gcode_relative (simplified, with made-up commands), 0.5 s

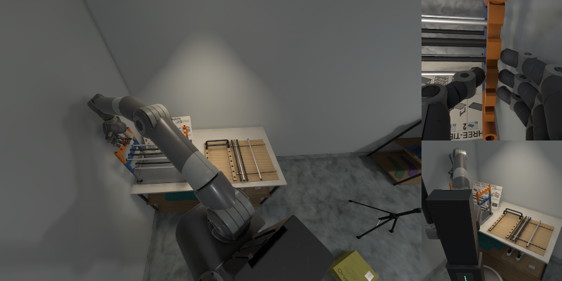R 780 243 371, 5 7 -100, 53 85 9, 18, tips 0 -22 176, 30 20 178, 0 20 178, -30 19 179. Base. Head -35 50. Camera 3 113 1060, 52 -36 -77, -57 -82 0

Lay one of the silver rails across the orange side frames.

G91 G1 X0.2 Y0.1 Z16.8 A0.0 B0.0 C0.0 S21.0
M100 (thumb) 0.0 -1.2 0.1
M100 (ring) 0.0 1.8 0.0
